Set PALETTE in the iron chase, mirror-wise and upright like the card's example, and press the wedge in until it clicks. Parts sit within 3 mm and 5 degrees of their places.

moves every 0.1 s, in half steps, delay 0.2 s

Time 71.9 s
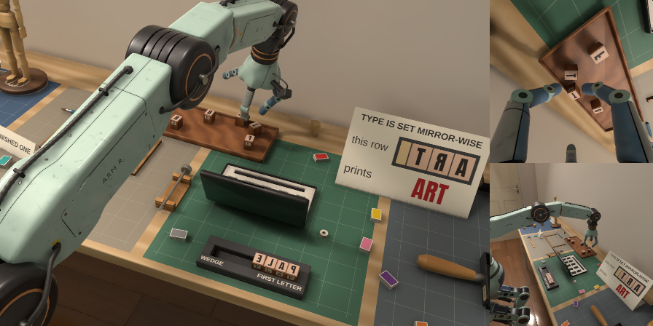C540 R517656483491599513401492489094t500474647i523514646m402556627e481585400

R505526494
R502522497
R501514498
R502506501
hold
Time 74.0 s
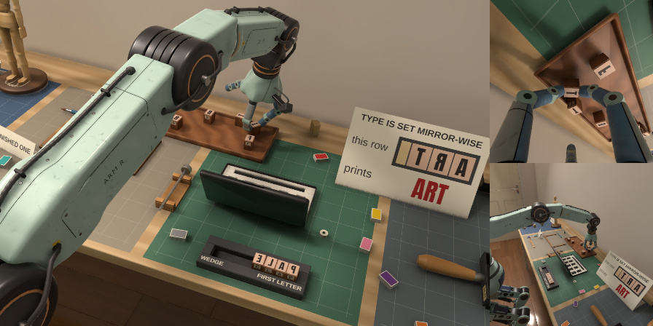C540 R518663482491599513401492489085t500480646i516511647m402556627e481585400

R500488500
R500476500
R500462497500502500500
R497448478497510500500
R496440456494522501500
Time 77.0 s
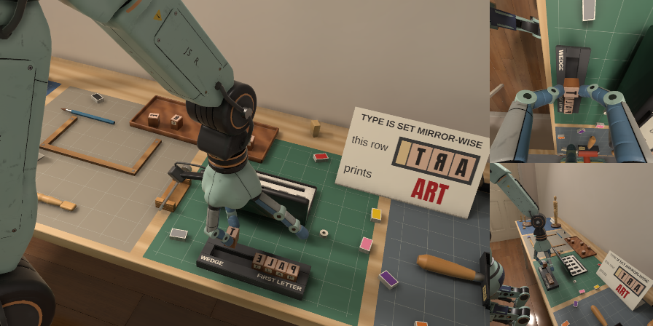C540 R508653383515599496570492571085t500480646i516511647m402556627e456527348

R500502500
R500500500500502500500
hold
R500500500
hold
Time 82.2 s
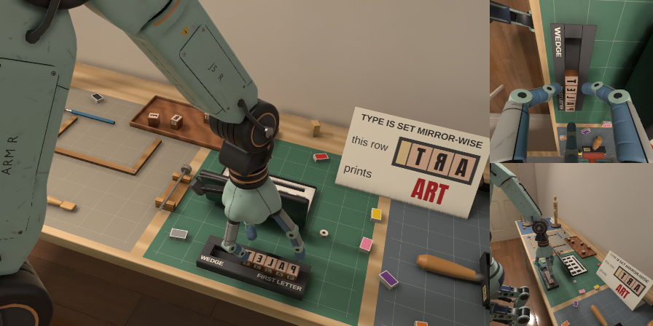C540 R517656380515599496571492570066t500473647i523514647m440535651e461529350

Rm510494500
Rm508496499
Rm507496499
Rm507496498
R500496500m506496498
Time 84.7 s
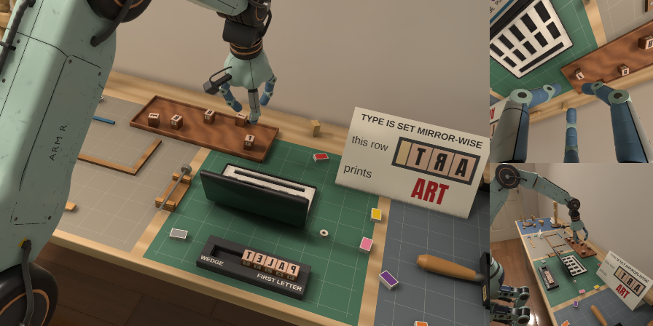C540 R513638463513597522466484593044t500473647i523514647m469518647e467544376

R497546606507464490500
R497546593506472492500
R499544580505478494500
R499538560504484495500
R501532538502490497500
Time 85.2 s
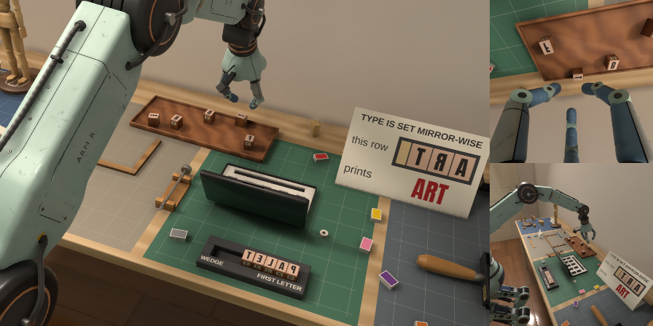C540 R512648487512595528442484580044t500473647i523514647m469518647e471564394

R501520518
R501512508503498500500
R500506503
R500504500501500498500
hold
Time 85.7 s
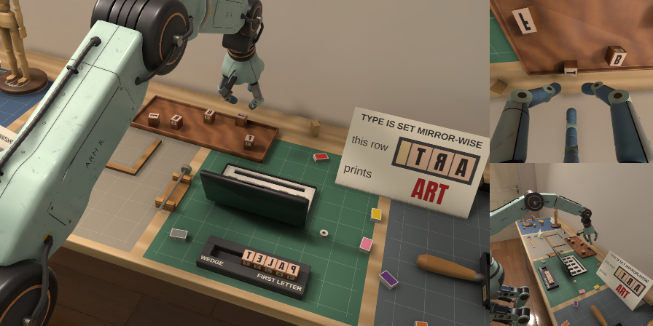C540 R512653492512595530438483577044t500473647i523514647m469518647e471570398

hold
hold
R500504497
R498510493
R497516490500502500500
R499524492
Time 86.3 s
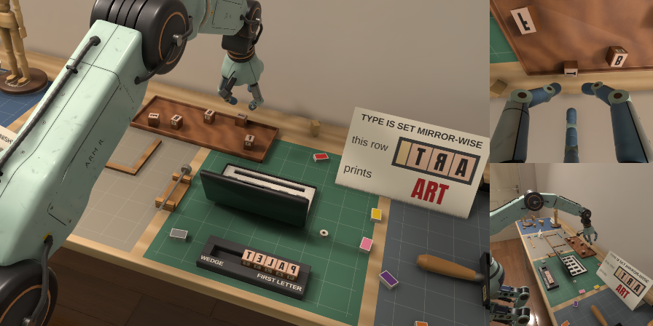C540 R512654492513594530438484577044t500473647i523514647m469518647e471570397

R498528493500502500500
R498526496
R500520497
R501514498
R500508500
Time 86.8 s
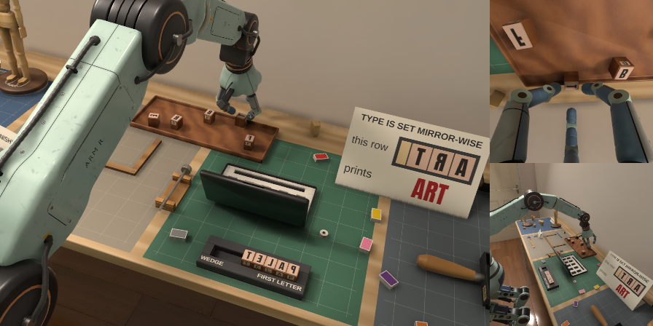C540 R512660490513594530439484578044t500473647i523514647m469518647e471570398

hold
hold
hold
Rt500508500i494496500
hold
hold
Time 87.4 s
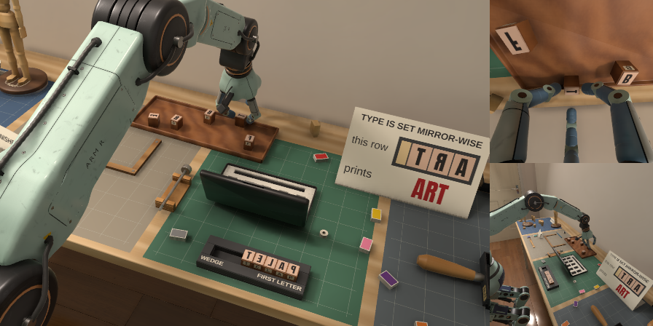C540 R512662490513594530439484578042t500475647i522513647m469518647e472571398

Ri496498500
Rt500504499i494496498
Rt500505499i493494497
Rt500506498i492492496
Rt500507497i492490495
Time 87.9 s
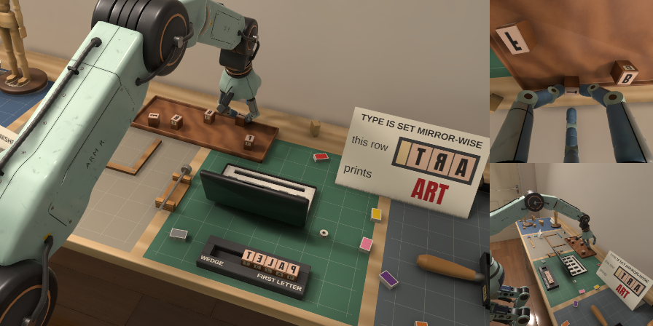C540 R512662490513594530439484578035t500480647i517512648m469518647e472571398

Rt500508496i492489494
Ri493488493
hold
hold
R500496500
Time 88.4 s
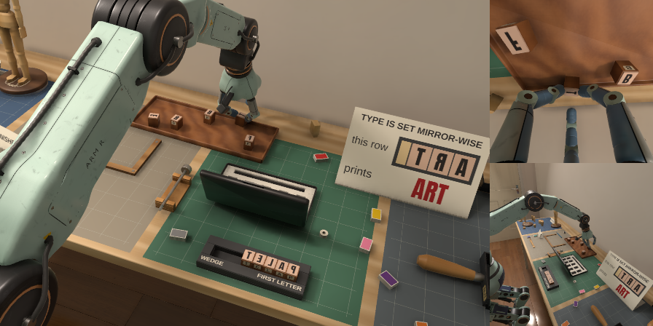C540 R512662490513594530439484578034t500480647i516510646m469518647e472571398

R500490500
R500476500
R501462496499502502500
R498446476499506502500
R495436451498514503500
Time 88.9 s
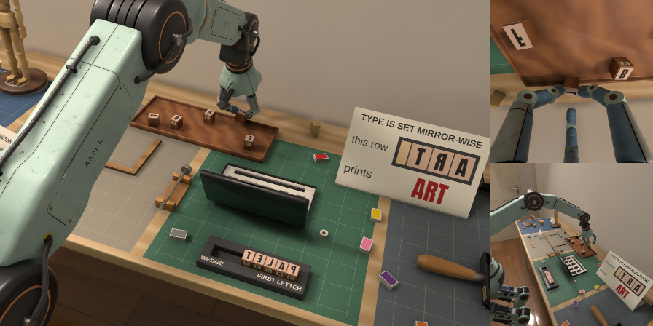C540 R512657490513595530440484578034t500479647i516510645m469518647e471569397

R491432423495522504500
R490436404495528504500
R487442395495534504500
R488448390494540505500
R488454393494542505500
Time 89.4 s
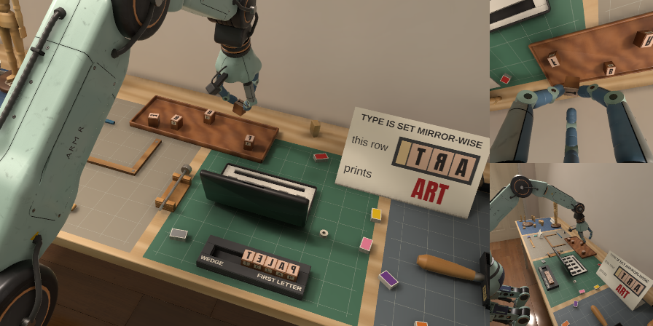C540 R509640468516596524459484590034t500479647i516510645m469518647e466547381

R488458390492544504500
R488462390493544502500
R488466390493546502500
R486470386494548501500
R486474386494548498500
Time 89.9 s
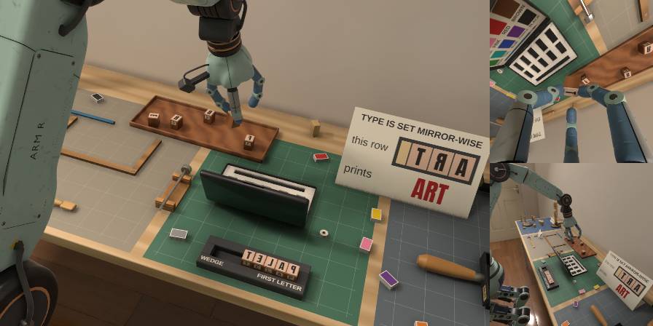C540 R506629438521597513498487599034t500479647i516510645m469518647e458532361

R486482386494548498500
R487492385494548498500
R487506385495546496500
R488524387496542495500
R489550399498540493500
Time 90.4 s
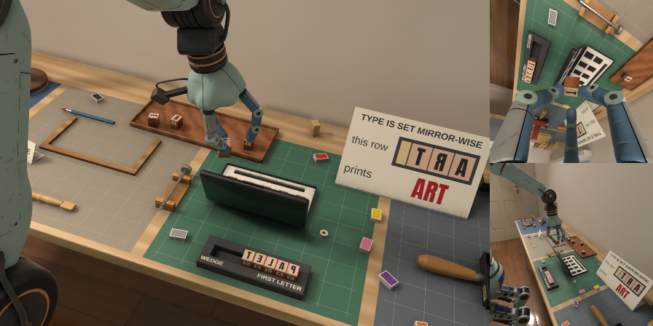C540 R502626406526597499541490591034t500479647i516510645m469518647e448524341

R490574417498538493500
R494586445499532494500
R495586466498524496500
R497570485500516497500
R498550496500510497500
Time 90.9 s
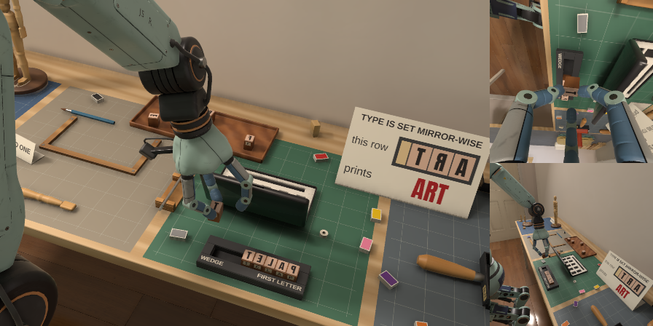C540 R500647386530595489568487573034t500479647i516510645m469518647e449524342

R498530499
R500516500500502500500
hold
hold
hold
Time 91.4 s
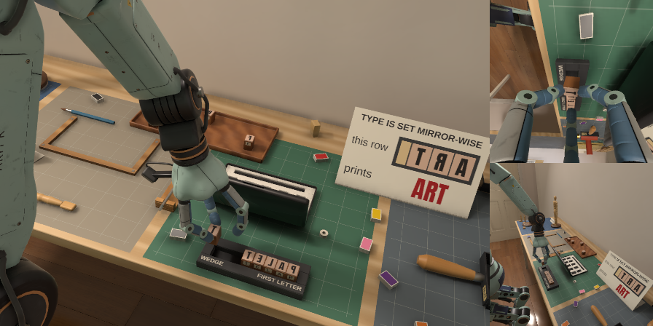C540 R500653386530595488570487570034t500479647i516510645m469518647e452526348

R501500498
R505502496500498500500
R514506495500494500500
R520510493500492500500
R529514492500492500500
R533516490498492499500
R528518489
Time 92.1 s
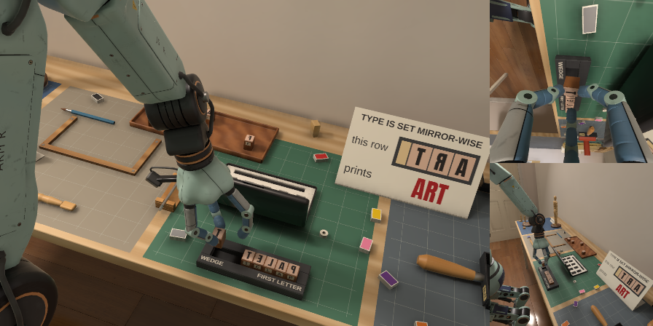C540 R503654384531595489567487573034t500479647i516510645m469518647e454527349

R520520493500498500500
R510520497
R503518500
R503516500
R507514498
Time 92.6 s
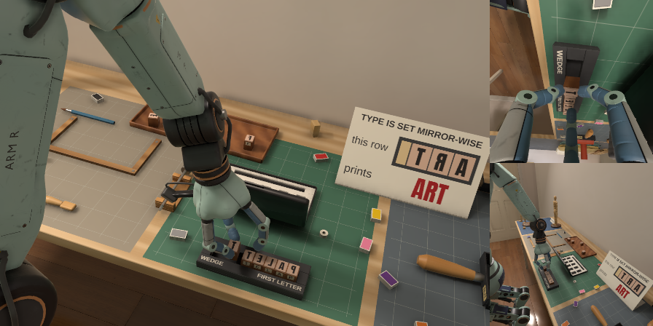C540 R509660383531595489565487575034t500479647i516510645m469518647e458529353

R507508498t500503500i501499502
R506504499t500504499i502499503
Rt500506499i502498504
Rt500506498i500496502
Rt500507497i497494499
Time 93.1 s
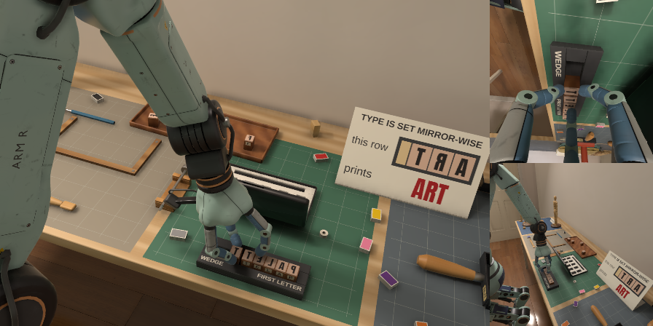C540 R510662382531595489565487575036t500480647i519512648m469518647e460530355

Ri494492495
Rt500494499i495493497
Rt500486498i496493498
Rt500487497
R500500497t500485498i499498501
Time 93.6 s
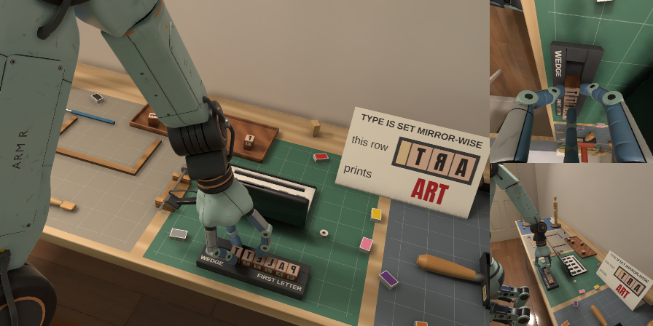C540 R510662382531595490565487575037t500477647i518510649m469518647e460530355

Rt500498501i502501502
Rt500504502i504504503
Rt500508502i504506502
R500500500i503506501
hold
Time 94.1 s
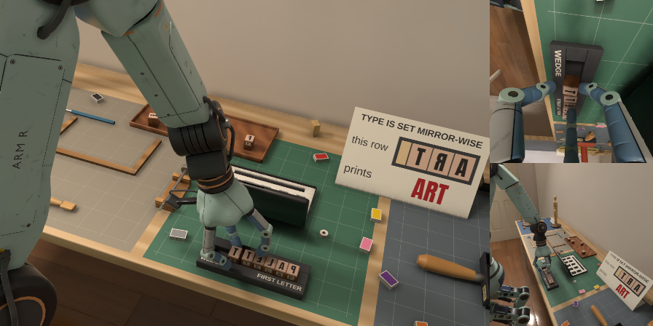C540 R510662382531594490565487575044t500468646i520511651m469518647e460530355

Ri502502499
Ri501498498
Ri499496498
Rt500501501i500497498
Rt500502500i501499498
R500496500i501501498
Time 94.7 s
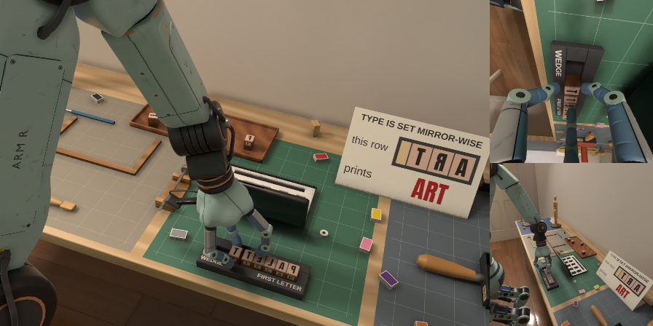C540 R510662382531594490565487575043t500472647i521512649m469518647e460530355

R500490500
R500476500i501501499
R498460499
R496440502502508501500
R491420508503516502500
R478408529506522502500
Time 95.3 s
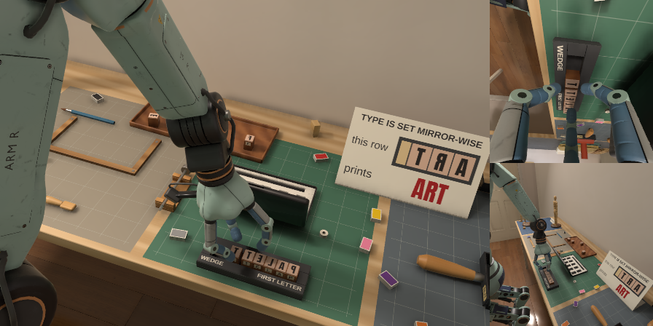C540 R510655382531595489565487575043t500473647i522513647m469518647e455527348

R467410550508528503500
R455426572506534505500
R449444590506538505500
R445468599508540506500
R445486602508542506500
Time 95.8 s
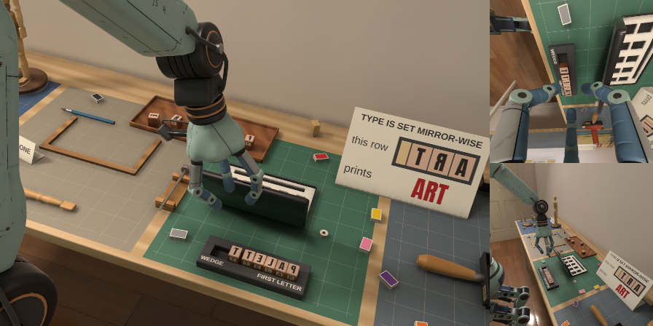C540 R501633394525596488583485554043t500473647i522513647m469518647e449524342

R443498605506546505500
R446508604506546505500
R447516603506546505500
R448522601506546505500
R448528601505544504500
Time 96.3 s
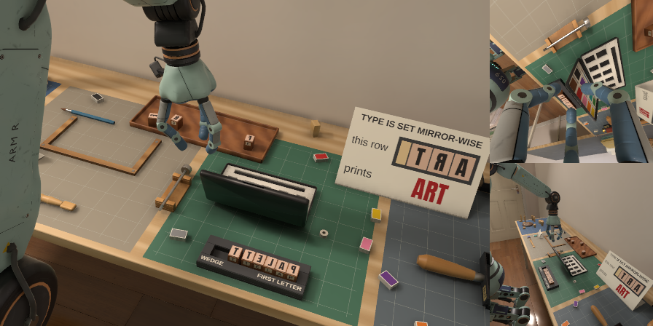C540 R486630422516598486598486515043t500473647i522513647m469518647e453531361

R447532603503546502500
R449536600502544504500
R449540600502542504500
R449546600502538504500
R450550598502536501500
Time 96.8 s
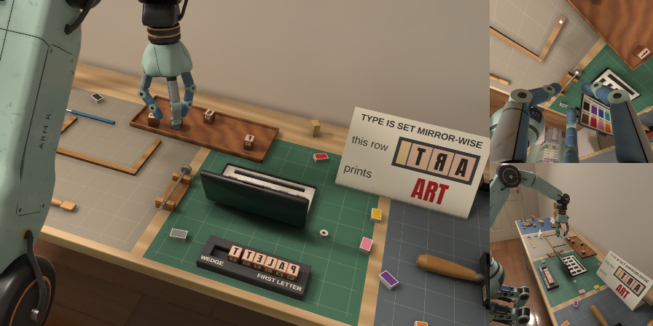C540 R472638450506598483596490473043t500473647i522513647m469518647e454546384

R456552587502530501500
R463550575502524501500
R474542553502516501500
R483534535502510501500
R491522518500506500500
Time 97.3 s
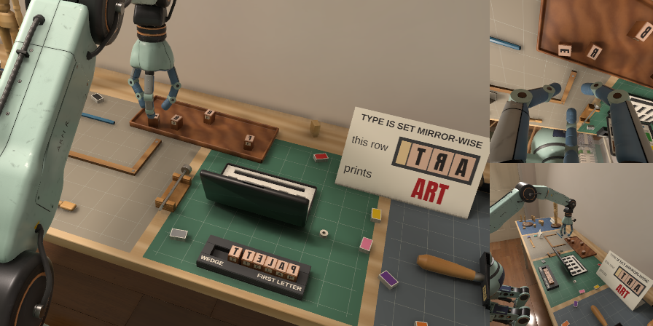C540 R459651474499598482584491447043t500473647i522513647m469518647e451567402

R498512506
hold
hold
hold
R500502503
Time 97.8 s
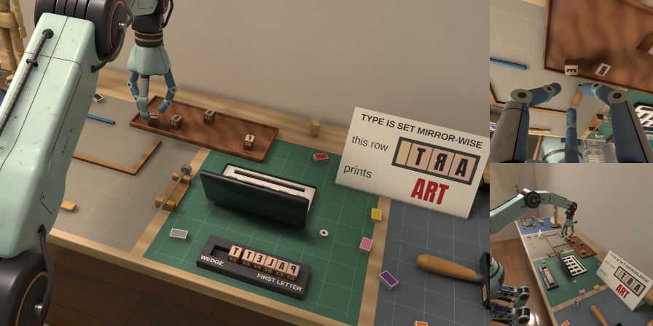C540 R458654476499598482583491445043t500473647i522513647m469518647e450571404

R501504506
R502510511502502501500
R502516514
R502522517
R501528516
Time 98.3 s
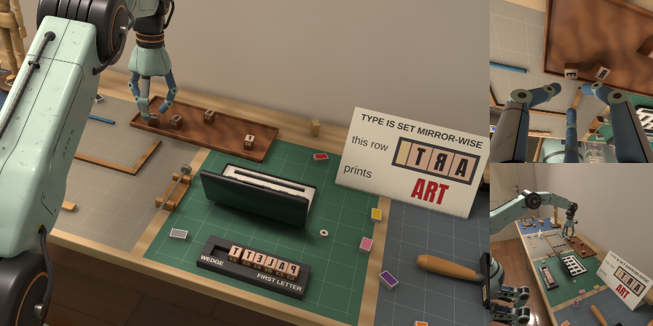C540 R458656479498599483582492444043t500473647i522513647m469518647e451574406

R500526510
R500522503
R500514500
R500508500
R500502500500502500500
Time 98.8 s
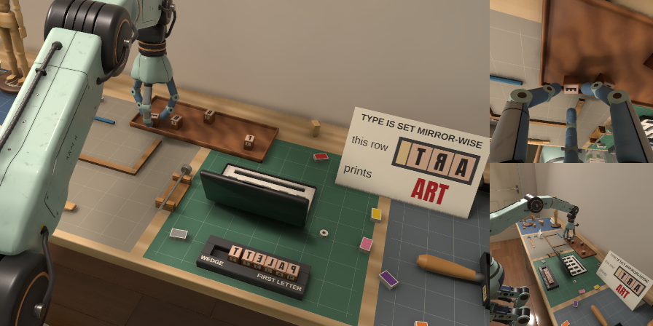C540 R459662481498599483582492444043t500473647i522513647m469518647e451579408

hold
R500500500
hold
Rt500508500i494496500
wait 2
Rt500503500i496498499
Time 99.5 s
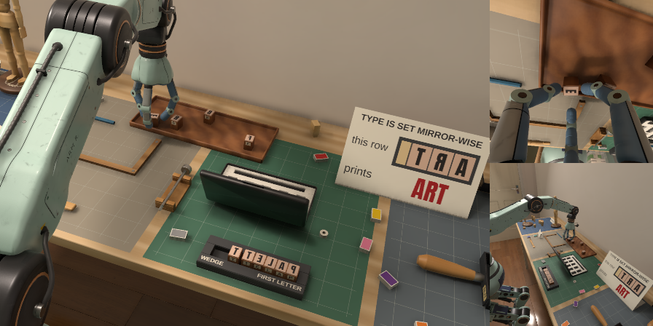C540 R459662481498599483582492443039t500477647i520512647m469518647e451580408

Rt500504499i495496498
Rt500506499i494495497
Rt500507498i493493496
Rt500507497i492491495
Rt500507496i492489495
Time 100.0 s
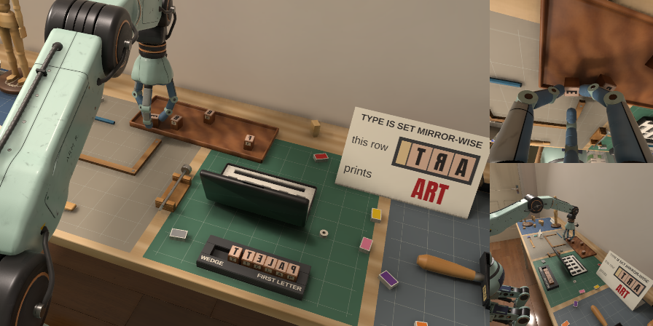C540 R458662481498599483582492443035t500480647i517512647m469518647e451580408

hold
hold
hold
R500496500
R500488500
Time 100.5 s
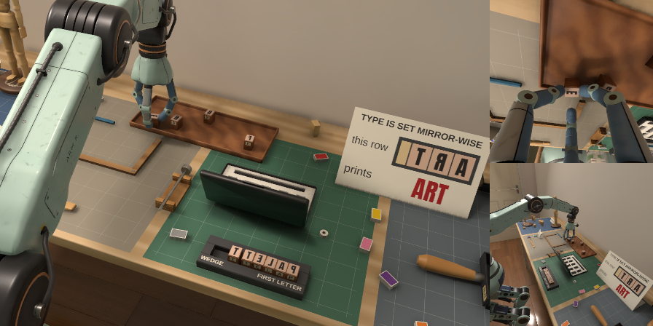C540 R458662481498599483582492443034t500480647i517511647m469518647e451580408

R500474500
R502460497
R513444477501508498500
R524434453501518498500
R535428428504528498500
